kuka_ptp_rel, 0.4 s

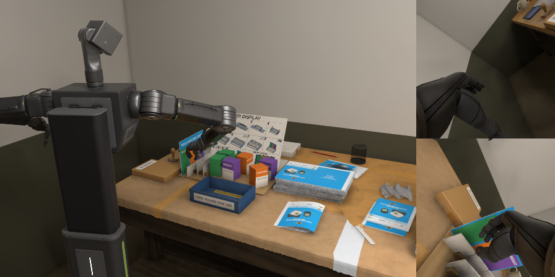R joints 60 61 -97 89 -22 12 61, 533 -242 923, 44 9 -89, 32 91 26, 15, tips 12 26 104, 20 53 105, 5 53 105, -8 34 55, -18 33 50. L joints 90 108 -115 124 39 -30 36, 393 460 1042, 18 16 -97, -98 9 -17, 81, tips 12 10 103, 17 -89 104, 3 -90 106, -11 -91 102, -24 -88 86. Torso joints 859. Base. Camera -1288 -698 1672, 93 19 -33, 19 -98 -3

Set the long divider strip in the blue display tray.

R: PTP_REL {A1 -0.32, A2 -14.15, A3 3.72, A4 -25.02, A5 1.84, A6 11.45, A7 -1.95}
R: GRIP(14.8)
L: PTP_REL {A1 0.01, A2 0.07, A3 0.01, A4 0.09, A5 -0.04, A6 -0.04, A7 0.01}
L: GRIP(80.4)
